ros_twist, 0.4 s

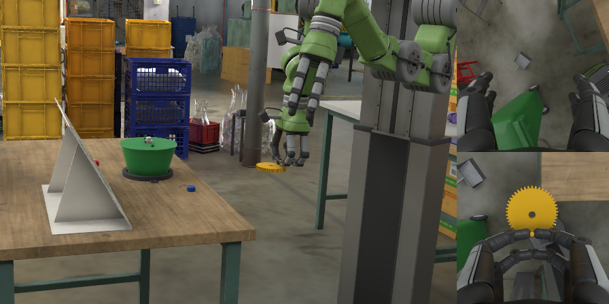R 416 29 172, 5 -2 -100, -38 -93 0, 2, tips 19 -9 130, 18 8 130, -18 6 129, -18 -6 129. L 631 250 370, 34 3 -94, -72 -63 -28, 126, tips 18 74 147, 18 -74 147, -18 -74 147, -18 74 147. Base. Camera 1575 1072 572, -66 -72 -23, -74 67 5

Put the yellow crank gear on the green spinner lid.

right_twist: {linear: {x: 0.000, y: -0.002, z: 0.000}, angular: {x: 0.00, y: 0.00, z: 0.00}}
right_gripper: {position: 0.000}
right_thumb: {thumb_x: 0.000, thumb_y: 0.000, thumb_z: 0.000}
right_index: {index_x: 0.000, index_y: 0.000, index_z: 0.000}
right_middle: {middle_x: 0.000, middle_y: 0.000, middle_z: 0.000}
right_ring: {ring_x: 0.000, ring_y: 0.000, ring_z: 0.000}
left_twist: {linear: {x: 0.000, y: -0.003, z: 0.001}, angular: {x: -0.01, y: 0.00, z: 0.00}}
left_gripper: {position: 0.126}
left_thumb: {thumb_x: 0.000, thumb_y: 0.000, thumb_z: 0.000}
left_index: {index_x: 0.000, index_y: 0.000, index_z: 0.000}
left_middle: {middle_x: 0.000, middle_y: 0.000, middle_z: 0.000}
left_ring: {ring_x: 0.000, ring_y: 0.000, ring_z: 0.000}
cmd_vel: {linear: {x: -0.008, y: -0.108}, angular: {z: 0.001}}
